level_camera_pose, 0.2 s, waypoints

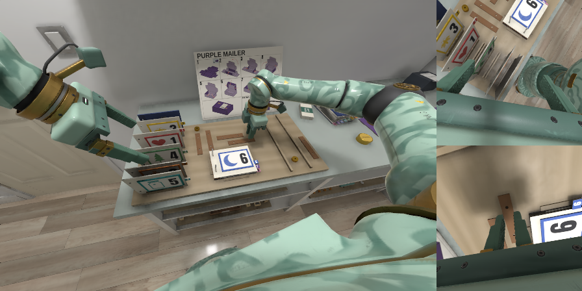R 132 440 415, -2 100 1, 18 1 -98, 16. L -183 239 211, 40 88 24, 51 0 -86, 110. Base. Head -21 51. Camera 505, 0 78 63, 100 0 0
R533610354498600501518501402016 L454560303540588524551500414110 B500500500 E500500

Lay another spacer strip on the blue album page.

R533611354498600501518501402035
